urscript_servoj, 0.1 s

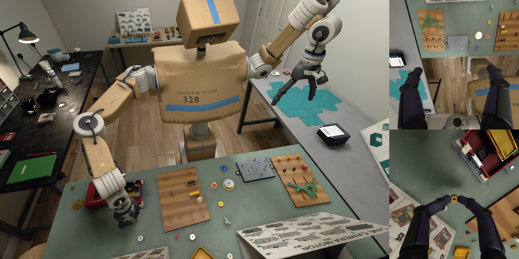R joints 85 39 -108 66 -68 4 -16, 447 -389 66, 0 -1 -100, -71 71 0, 11, tips 0 -14 146, 0 13 147. L joints 166 27 -130 105 -84 61 -124, 299 283 478, 0 0 -100, 0 -100 0, 126, tips 0 75 146, 0 -74 147. Torso joints 583. Base. Camera 773 -179 888, -69 13 -71, 20 98 -1
servoj([1.4840, 0.6788, -1.8917, 1.1606, -1.1938, 0.0749, -0.2750]) # right
rq_move(234) # right
set_thumb([0.000, -0.014, 0.146]) # right
set_index([0.000, 0.013, 0.147]) # right
servoj([2.8977, 0.4750, -2.2704, 1.8272, -1.4725, 1.0730, -2.1690]) # left
rq_move(0) # left
set_thumb([0.000, 0.075, 0.146]) # left
set_index([0.000, -0.074, 0.147]) # left
set_torso([0.583])
set_base([0.000, 0.000, 0.0000])

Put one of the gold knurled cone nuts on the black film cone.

servoj([1.5603, 0.8253, -1.8725, 1.4771, -1.2589, 0.0117, -0.3110]) # right
rq_move(255) # right
set_thumb([0.000, -0.007, 0.144]) # right
set_index([0.000, 0.005, 0.144]) # right
servoj([2.8987, 0.4761, -2.2692, 1.8290, -1.4725, 1.0728, -2.1673]) # left
set_base([0.000, 0.000, -0.0001])
